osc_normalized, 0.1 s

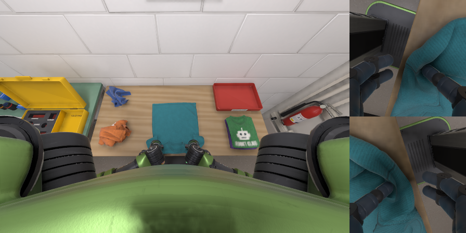R 184 -106 27, -13 0 -99, -97 21 13, 41, tips 0 -30 145, 12 28 146, -12 28 146. L 181 108 27, -14 0 -99, 97 21 -14, 41, tips 0 29 145, 12 -28 146, -12 -28 146. Base. Head 0 66. Camera 90 0 839, 41 0 -91, 0 -100 0

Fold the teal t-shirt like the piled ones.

[0.001, 0.017, 0.001, 0.000, 0.005, 0.000, 0.36, 0.000, 0.000, 0.000, 0.000, 0.000, 0.000, 0.000, 0.000, 0.000, -0.002, -0.019, 0.001, 0.001, 0.010, 0.002, 0.36, 0.000, 0.000, 0.000, 0.000, 0.000, 0.000, 0.000, 0.000, 0.000, 0.000, 0.000, 0.000, 0.000, 0.000]
